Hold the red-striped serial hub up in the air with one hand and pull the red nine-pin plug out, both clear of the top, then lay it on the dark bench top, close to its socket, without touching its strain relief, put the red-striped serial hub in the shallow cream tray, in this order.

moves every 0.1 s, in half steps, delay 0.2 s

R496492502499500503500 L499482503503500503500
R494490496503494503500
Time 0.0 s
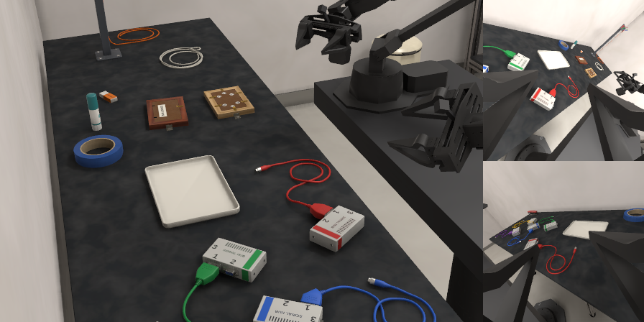C532 R529636595440514421421502561066 L557624474425533557546464581066

R491486489510486504500
R486480476525468509500
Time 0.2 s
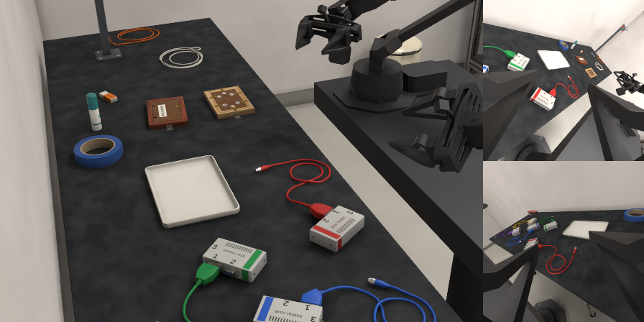C532 R529636595440514421421502561066 L557624474425533557546464581066

R483476459540448514500
R478478446554430521500
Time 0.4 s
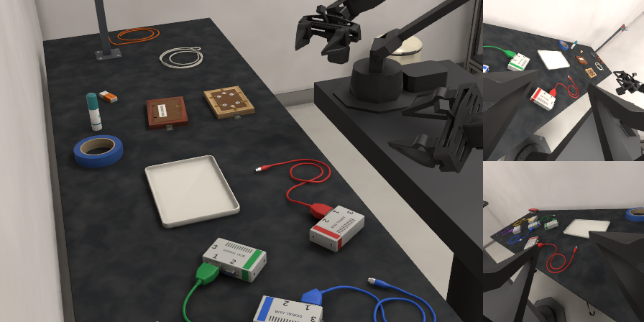C532 R528636594443516420419500558066 L557624474425533557546464581066

R473482435563414528500
R467492425567406537500
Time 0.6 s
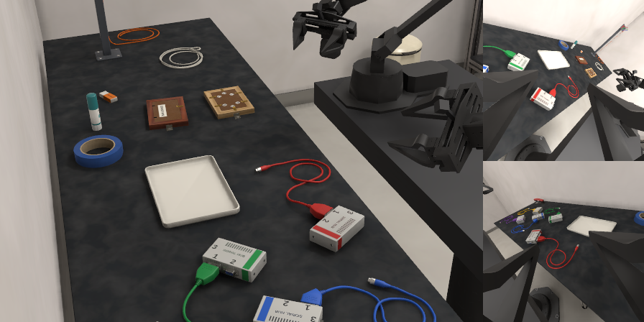C532 R527635591454524415411492546066 L557624474425533557546464581066

R460502417565400543500
R455512406561398549500
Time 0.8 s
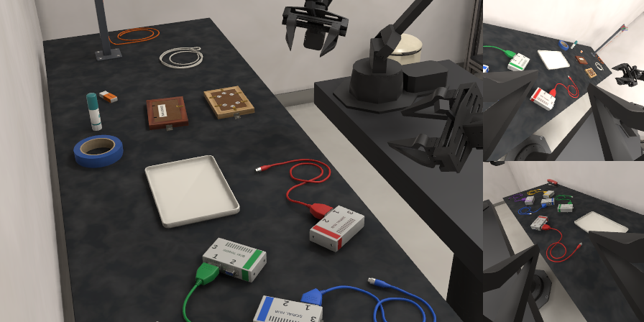C532 R525634586472537411404480521066 L557624474425533557545464581066

R450522395558398552500
R453530379554398558500
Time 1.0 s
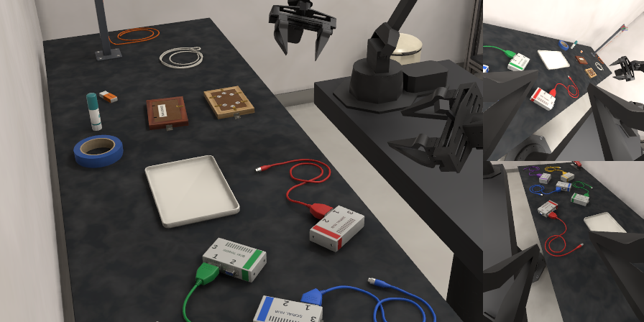C532 R523635580492551414406468490066 L557624474425533557545464581066

R457536362550396559500
R463540351545398562500
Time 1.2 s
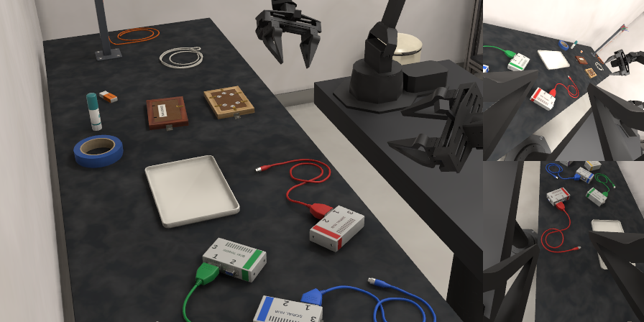C532 R519638572507564423417461459066 L557624474425533557545463581066

R471542345538402562500
R483546338532406562500
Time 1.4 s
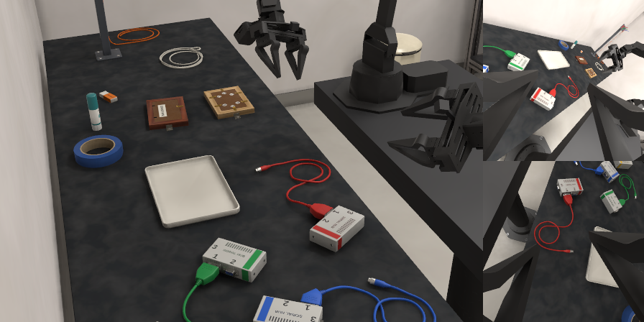C532 R516642562517576437439458433066 L557624474425533557545463581066

R497550328528408562500
R512550324523410562500
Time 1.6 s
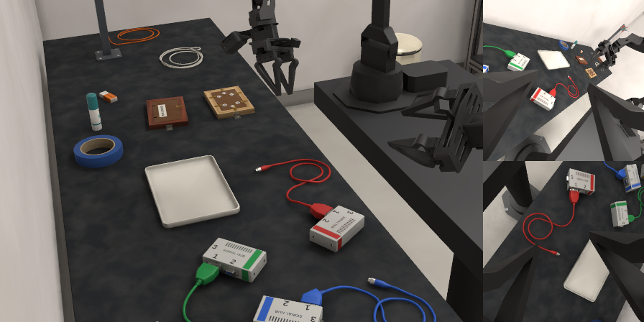C532 R514647550520585451467459415066 L557624474425533557545463581066

R529548322519412561500
R541546325515416559500
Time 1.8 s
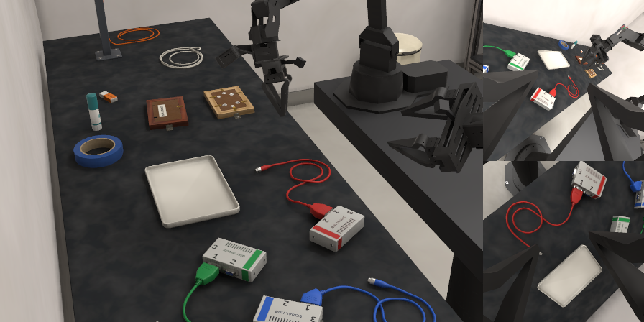C532 R514652538517591463495463407066 L557624474425533557545463581066

R551546328513418557500
R563548336509424555500
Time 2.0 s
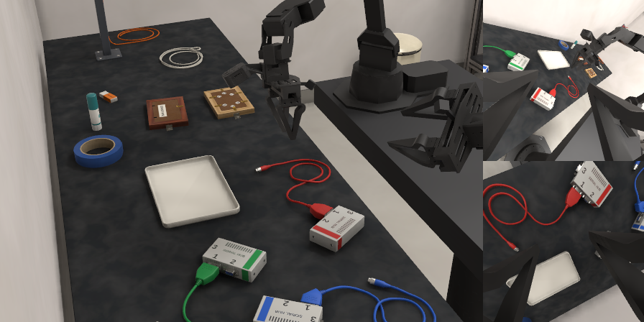C532 R517657524510596472523471407066 L557624474425533557545463581066

R574548342506430552500
R575550366501442545500
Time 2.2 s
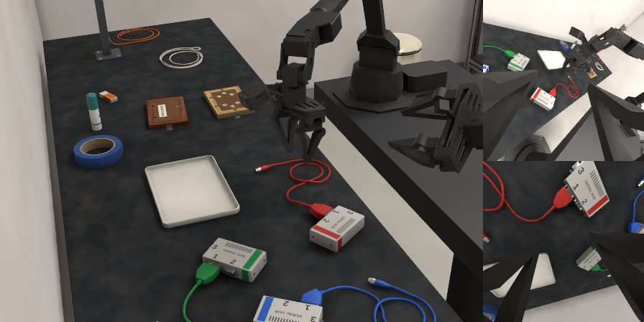C532 R521663512502598478547480414066 L557624474425533557545463581066

R564552394499454535500
R545548430497470525500
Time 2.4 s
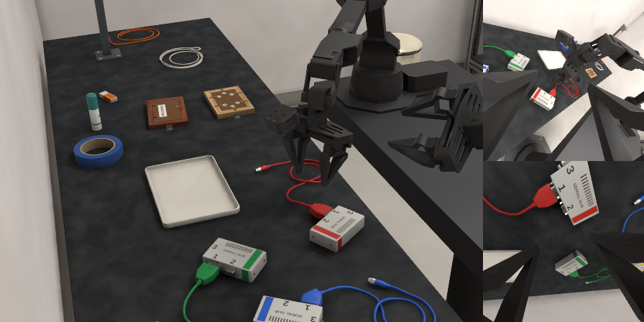C532 R527669500493598481564490424066 L557624474425533557545463581066

R522540463497484514500
R504524483497494508500
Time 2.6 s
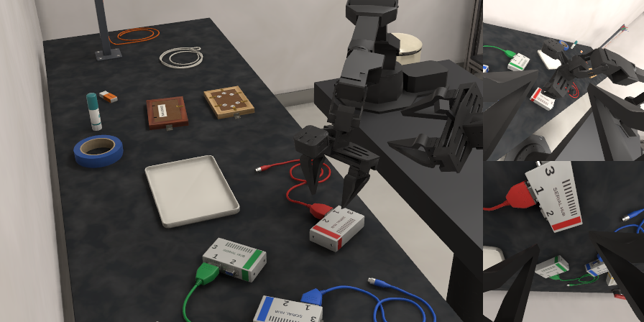C532 R533675493487597481574496433066 L557624474425533557545463581066

hold
hold
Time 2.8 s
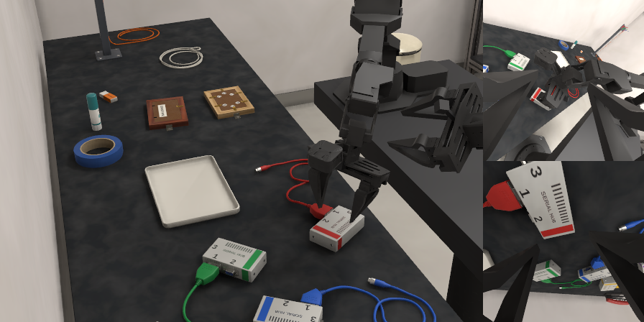C532 R535679490485597481576499436066 L557624474425533557545463581066

hold
R500488496
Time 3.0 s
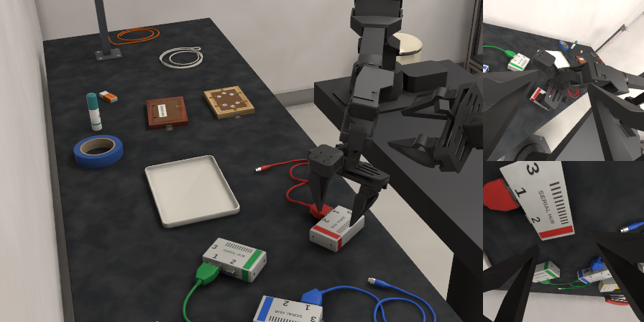C532 R535681490484597481577500436066 L557624474425533557545463581066

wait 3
R491488495497500497500
R482490492495502493500
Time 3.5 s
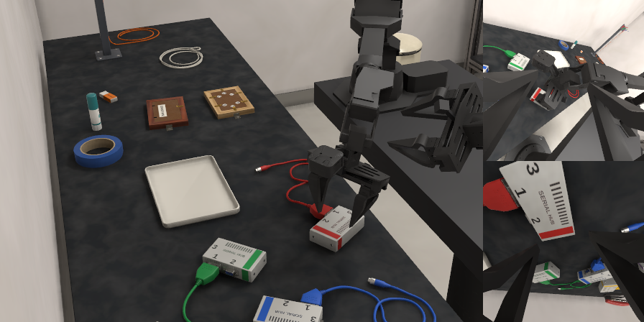C532 R534681490484597481577500436066 L557624474425533557545463581066

R474496494496502491500
R464496491494504492500
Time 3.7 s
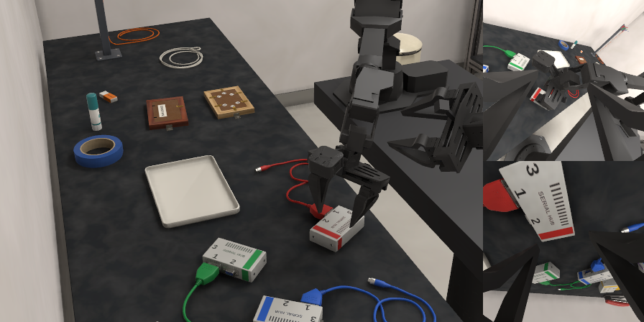C532 R535682490485597481577499436066 L557624474425533557545463581066

R468490491495504493500
R479486491
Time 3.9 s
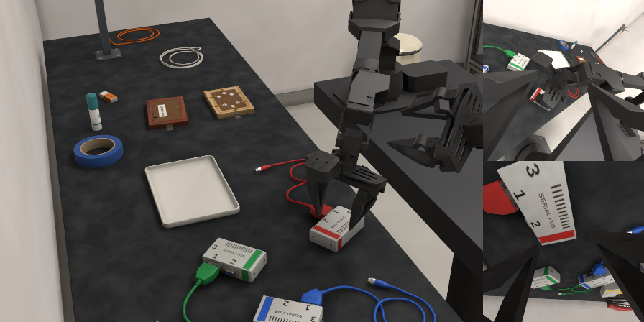C532 R534683490488598482577498436066 L557624474425533557545463581066

hold
hold
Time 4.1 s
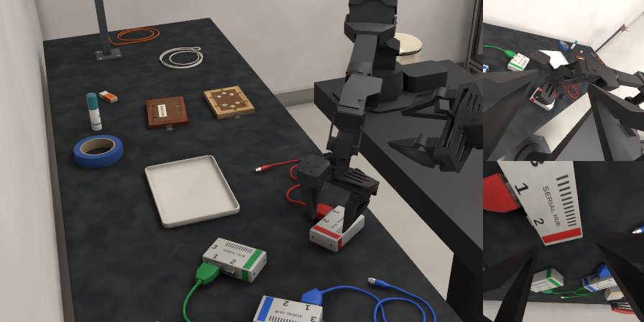C532 R531685491490598482576496435066 L557624474425533557545463581066

hold
hold
hold
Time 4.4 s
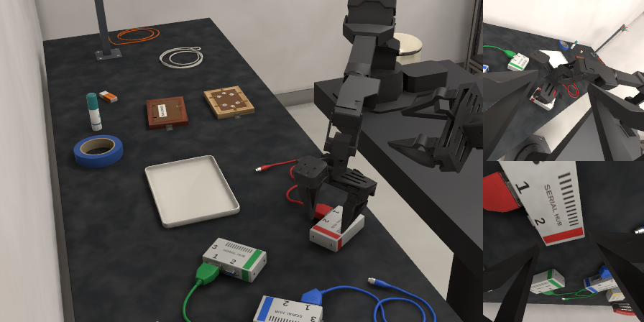C532 R531685491491598483575495435066 L557624474425533557545463581066

R497486493
R500496496496498502500
R501502497
R501504497
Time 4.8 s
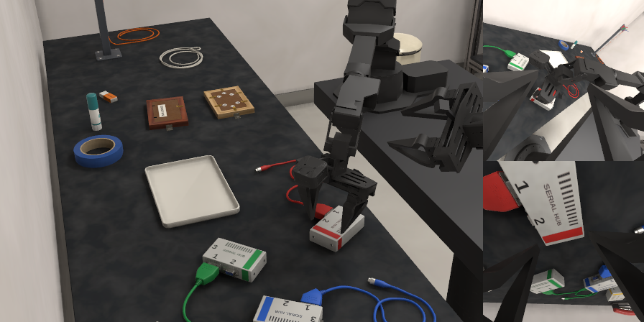C532 R531685491491598482576495435066 L557624474425533557545463581066

R501508497497500503500
R500512496
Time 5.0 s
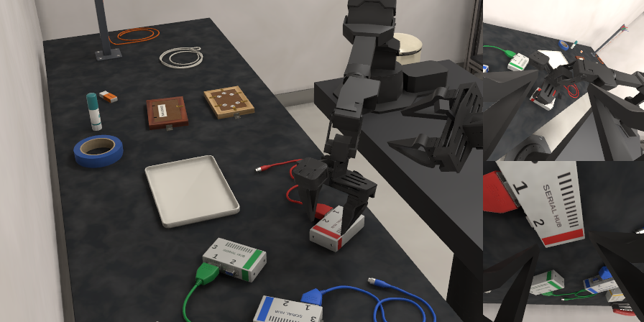C532 R531686491491598482576495435066 L557624474425533557545463581066

R501516493
R503516492
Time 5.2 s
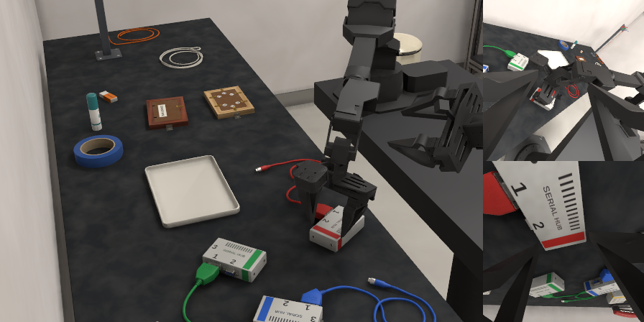C532 R531688491490598482576495435066 L557624474425533557545463581066

hold
R504498494
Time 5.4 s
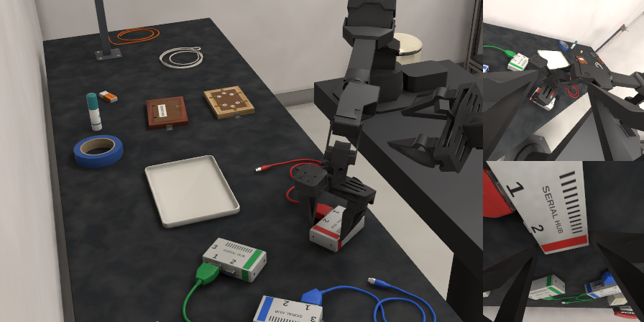C532 R531690491490598482576496435066 L557624474425533557545463581066

hold
hold
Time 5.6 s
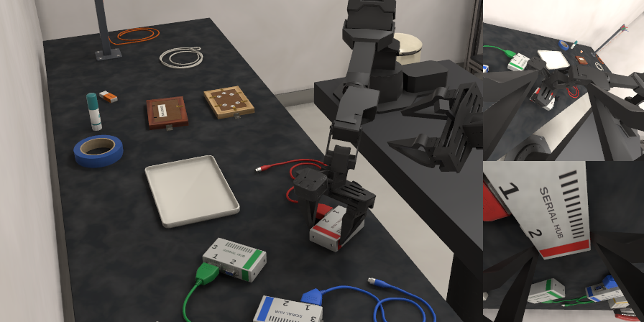C532 R531692491490598482575496435066 L557624474425533557545463581066

R504488494498500501460 L499482503502500504484
R503486492498500501460
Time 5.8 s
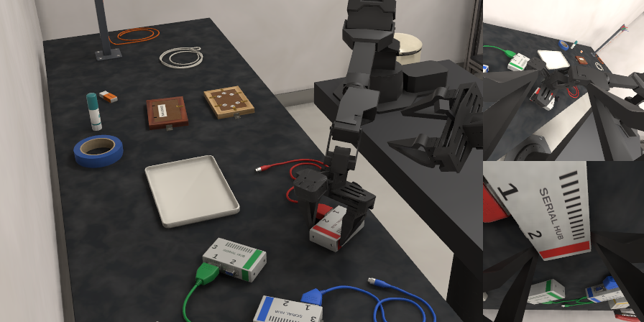C532 R531692491490598482575496435066 L557624474425533557545463581066

R503486492498500501460
R503486492496498502490 L502480504504502505500
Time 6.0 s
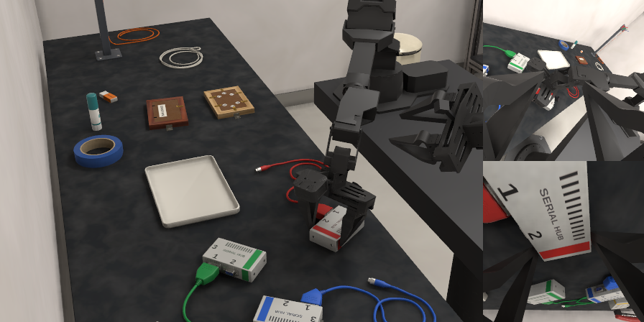C532 R531692491490598482575496435066 L557624474425533557545463581052

R503482492496498502490
R501468491494500502490
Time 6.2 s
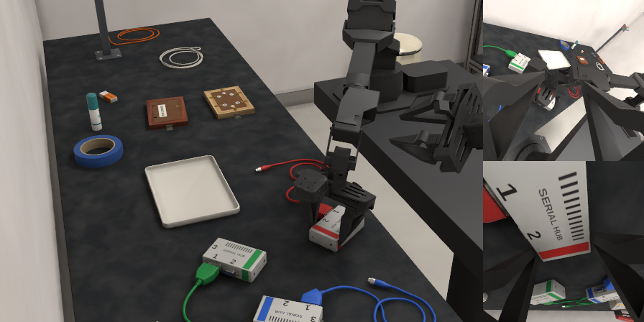C532 R531692491490598483575496434059 L557624474424533556545464582050

R494450492493502503500
R479426502491510504500 L498482501
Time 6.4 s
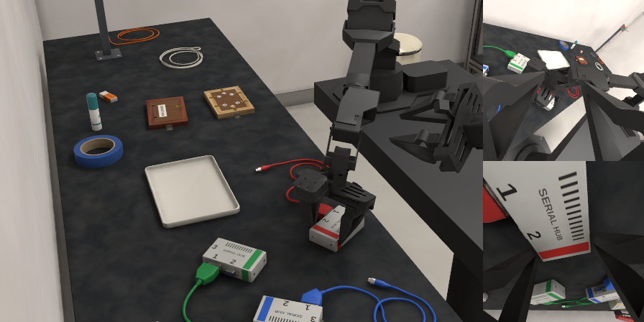C532 R531692491490598482575496434059 L557624474425533557546463581050

R461402516491522504500
R433386536489544505500
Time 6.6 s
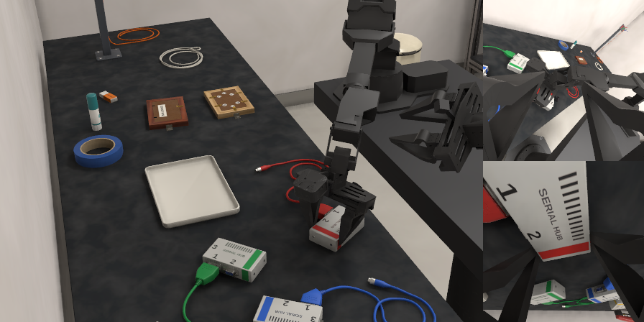C532 R531692491490598483575496434059 L557624474425533557546463581050

R405384554489564505500
R389398571489582505500
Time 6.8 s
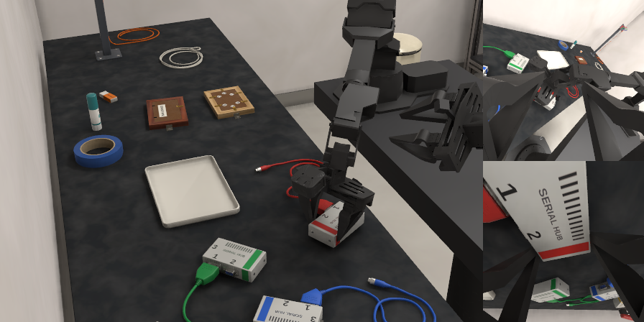C532 R530689493489598484571496430059 L558624474425532557546464581050

R386410581491590504500
R400418582492592506500
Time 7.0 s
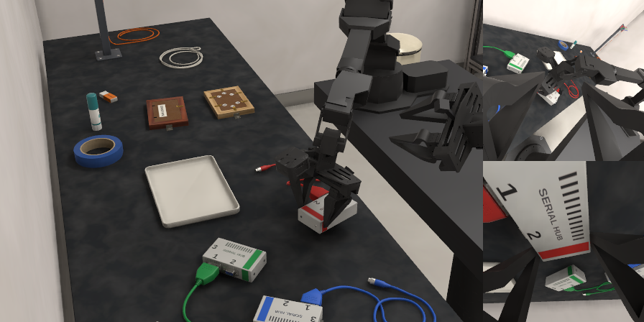C532 R523684497486598485557496418059 L558624474425532557546464581050

R414424576493592505500
R430426572493594505500
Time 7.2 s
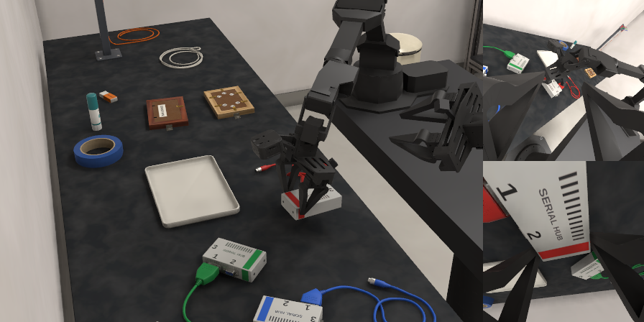C532 R515681504483598489534495406059 L558624474425532557546464581050

R440428565493596505500 L497484499
R450428562492598506500 L489490500500496500500
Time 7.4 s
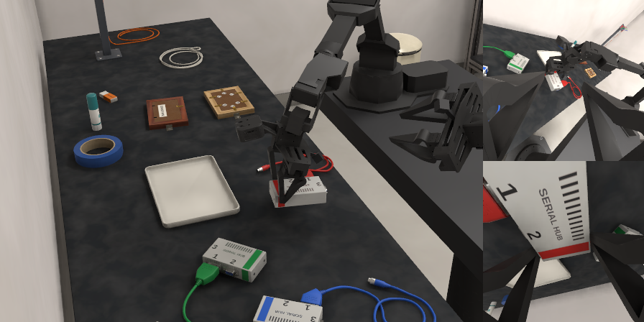C532 R509679511480598494509496400059 L558624474425532557546464581050

R456428555492598506500 L480498504497494497500
R464432545490596506500 L465504521493494494500
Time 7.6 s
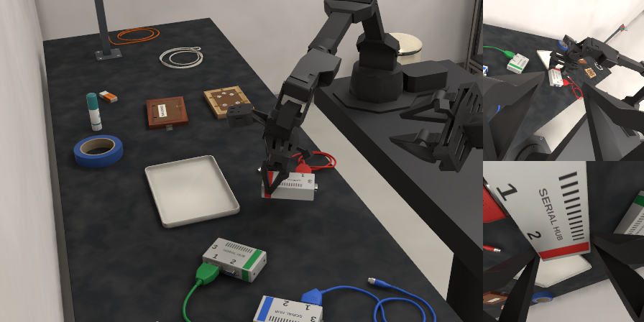C532 R505677516480598501481497402059 L558624474425532557546464581050

R474436537490594506500 L454504547491496493500
R485444528492594506500 L438518575482494488500
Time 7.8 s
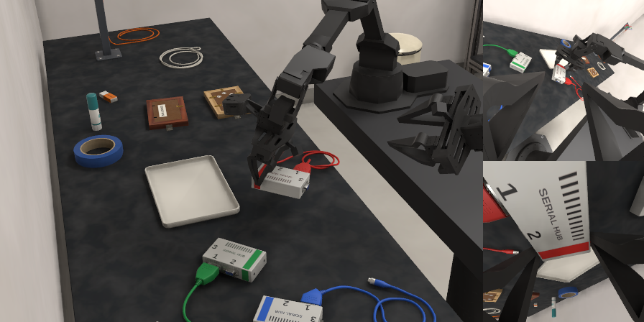C532 R502676521481598507455497411059 L556626473424535555543464583050

R496452523493594503500 L424534594474488485500
R504464520494594502500 L421552604468484481500
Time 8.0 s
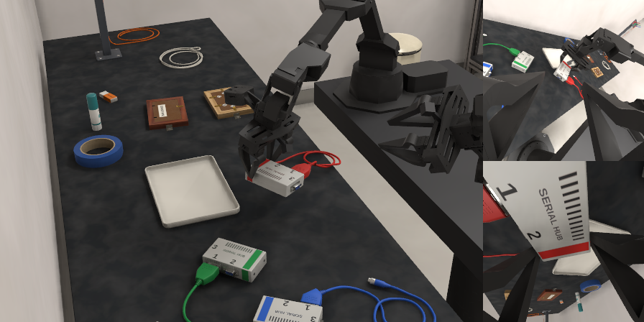C532 R501675524482598511438497422059 L554628476424538553542466584050

R511476517496594500500 L431566611466482479500
R515484511497592499500 L442576612463482478500
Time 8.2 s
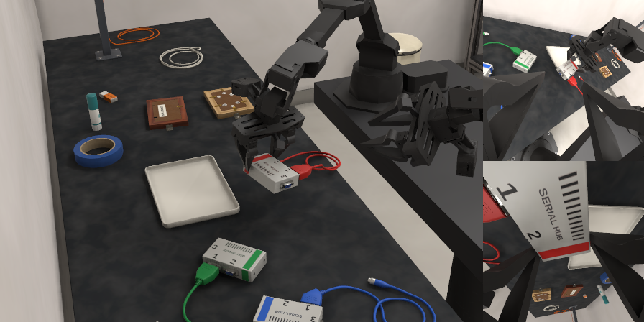C532 R502673527486598515416496446059 L546633483425548546536471589050

R518486506497590499500 L453584612461482479500
R515482500497578499500 L458590604465484482500
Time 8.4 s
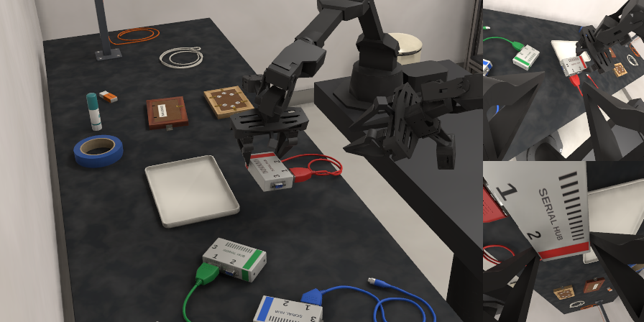C532 R504673529491598519405497470059 L541640491427557536529478593050

R511480495496562502500 L458588588471488486500
R504478494494542502500 L448572562481490491500
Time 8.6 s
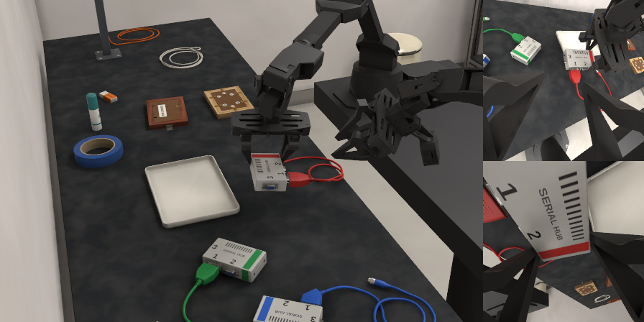C532 R506673530497598522400498495059 L537648499429566525523488596050

R498478494494524502500 L438550538490494496500
R493478494 L440524522
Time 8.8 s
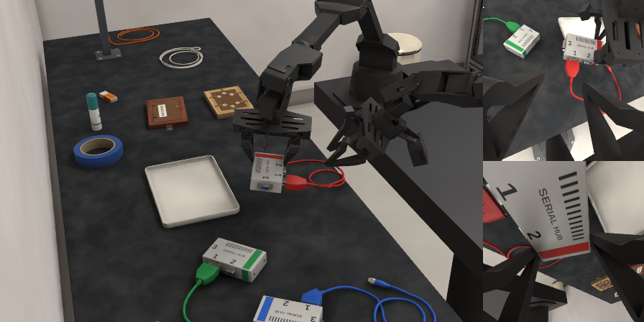C532 R507674530501597523401498512059 L534657506431571517520496598050

L448504510
L460488503
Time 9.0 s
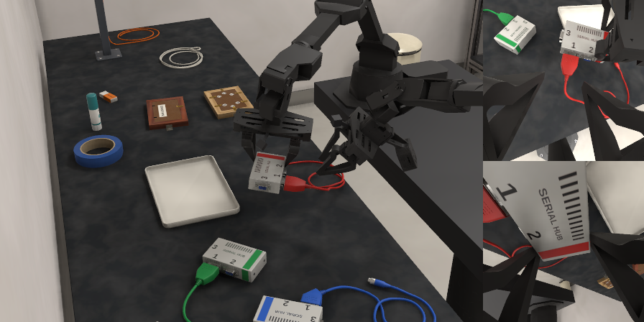C532 R508674530503597522401499517059 L530663509433573513519500598050

hold
hold
